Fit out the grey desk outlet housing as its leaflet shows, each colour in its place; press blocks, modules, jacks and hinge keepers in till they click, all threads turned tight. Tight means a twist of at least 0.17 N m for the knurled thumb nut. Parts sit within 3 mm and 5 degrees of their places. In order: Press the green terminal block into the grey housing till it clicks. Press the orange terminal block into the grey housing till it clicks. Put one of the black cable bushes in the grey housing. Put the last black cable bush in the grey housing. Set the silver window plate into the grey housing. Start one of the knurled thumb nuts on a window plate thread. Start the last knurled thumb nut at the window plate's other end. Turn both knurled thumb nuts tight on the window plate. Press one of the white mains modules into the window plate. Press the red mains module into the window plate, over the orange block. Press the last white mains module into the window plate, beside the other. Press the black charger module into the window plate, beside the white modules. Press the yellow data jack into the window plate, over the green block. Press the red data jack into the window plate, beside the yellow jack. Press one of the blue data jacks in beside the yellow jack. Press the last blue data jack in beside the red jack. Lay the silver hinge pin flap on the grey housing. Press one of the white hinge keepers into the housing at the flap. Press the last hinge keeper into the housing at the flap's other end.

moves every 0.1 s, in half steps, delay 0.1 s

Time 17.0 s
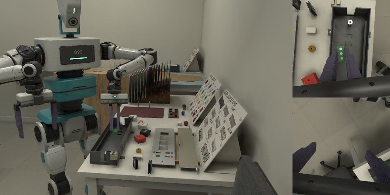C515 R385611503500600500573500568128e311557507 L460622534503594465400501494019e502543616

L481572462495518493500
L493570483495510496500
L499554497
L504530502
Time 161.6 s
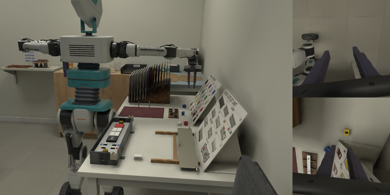C515 R587616731498599483600501493030e538542685 L333602783500600500497500600060e273537737

R517588515
R511572510
R506552505
R504526502
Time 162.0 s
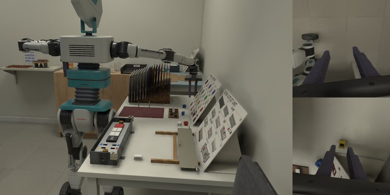C515 R590635734498599483600501493030e535550699 L333602783500600500497500600060e273537737

hold
R500500500
R500500500498500499500
hold
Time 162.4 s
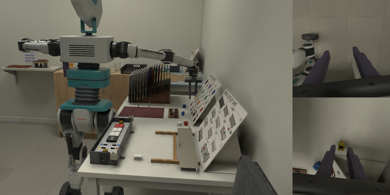C515 R590636734499598483600500493030e535551699 L333602783500600500497500600060e273537737

hold
hold
hold
R501500498
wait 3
R499516497500498500500
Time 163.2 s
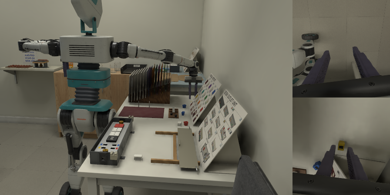C515 R590636734499598482600500493030e535551699 L333602783500600500497500600060e273537737

R500530496
R500532496
R499524497
R499514497
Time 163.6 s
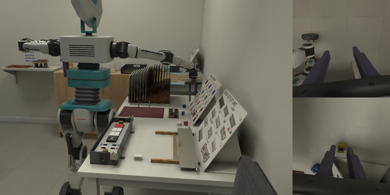C515 R590641733499598482600500494030e534553700 L333602783500600500497500600060e273537737

R501506498
hold
R499500502
R499500502500500500470
hold
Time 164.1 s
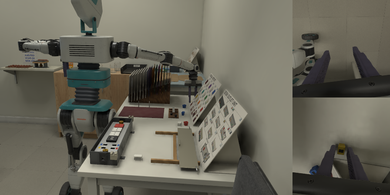C515 R590643733499598482600500494030e534554701 L333602783500600500497500600060e273537737

hold
hold
hold
hold
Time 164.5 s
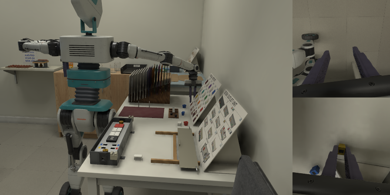C515 R590643733499598482600500494017e534554701 L333602783500600500497500600060e273537737

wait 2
R500464504
R502424510500498500500
R501402507499494502500
R499396502498486504500
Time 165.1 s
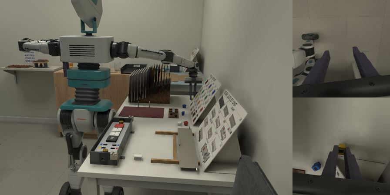C515 R590635734499598483600500494017e535550698 L333602783500600500497500600060e273537737

R500394496494468504500
R500396491491452505500
R500406491490444506500
R502418492490444506500
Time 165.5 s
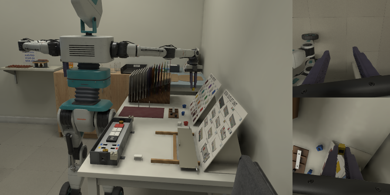C515 R590612734502598480599502517017e537542694 L333602783500600500497500600060e273537737

R501438494490454506500
R501458494491466505500
R499480497494482504500
R500494500499494502500
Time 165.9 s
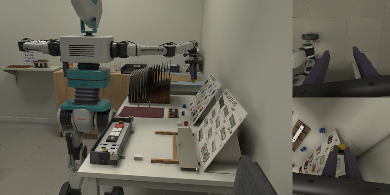C515 R591597732506597474586508551017e537539694 L333602783500600500497500600060e273537737

hold
hold
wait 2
R499502502
hold
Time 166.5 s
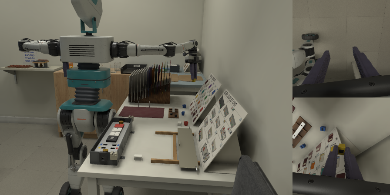C515 R591597732505597475585509551017e537539693 L333602783500600500497500600060e273537737

hold
hold
B497500498
B489500493
B477500487
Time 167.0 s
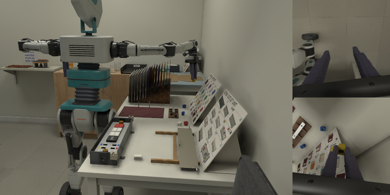C515 R591597732505597474585509551017e537539693 L333602783500600500497500600060e273537737

B465501480
R501498494 B455501474
B448501469
B442502465
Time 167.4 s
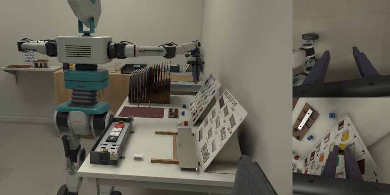C515 R591597707504596474588509546017e535539671 L337602773500600500503500600060e274537730

R499500497 L502500501 B438502463
L500500500 B436502462
B437502462
B440503464
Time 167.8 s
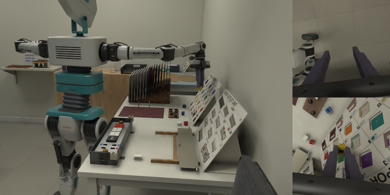C515 R587597658501597474593509536017e528539629 L342602753500600500514500599060e276537718

B446502467
B453501471
B462501477
R501502503497500501500 B472501483
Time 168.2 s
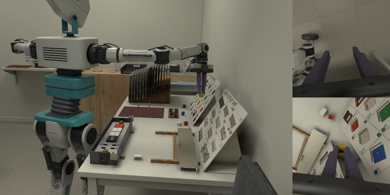C515 R579597615498597474596509526017e517539592 L345602734500600500524500597060e275537706

R499500506 L499502502 B484500490
R501500507
B500500497
B501500491
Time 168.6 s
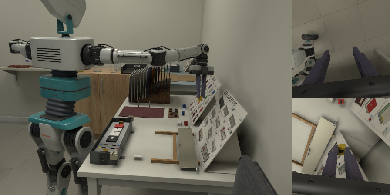C515 R575597601497596474597509523017e513539581 L346602728501600500527500596060e275537702

B501500485
B500500479
R501500498 B500500474
B501500469
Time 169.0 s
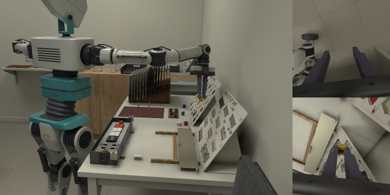C515 R575597593496596473598509519017e512539576 L351602730500600500532500595060e279537707

R499500497 B502500464
L502500501 B502500458
B501500453
B502500449
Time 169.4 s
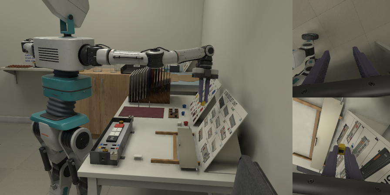C515 R573597572493596474599509508017e508539561 L365602733500600500542500591060e291537718

B502500445
R500500500 B503500440
R501500498 B503500436
B503500433
